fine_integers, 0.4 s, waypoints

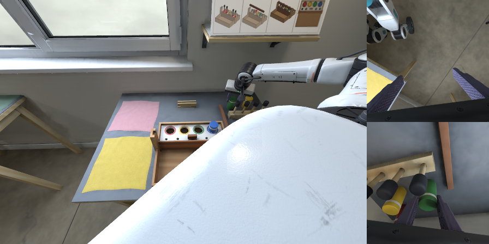R 356 -661 62, 20 -37 -91, 88 47 0, 42. L 341 371 262, 0 0 -100, 0 100 0, 128. Base. Head -42 50. Camera 127 -52 550, 48 -43 -77, -67 -74 0
35612,-66087,6229,14147,23583,-3135,4211,34087,37113,26188,5,-31416,-6,12800,0,0,0,-7331,8742

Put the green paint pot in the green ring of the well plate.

37408,-62760,9536,14116,23499,-3139,3621,34073,37135,26188,6,-31418,-1,12800,14,5,3,-7247,8720
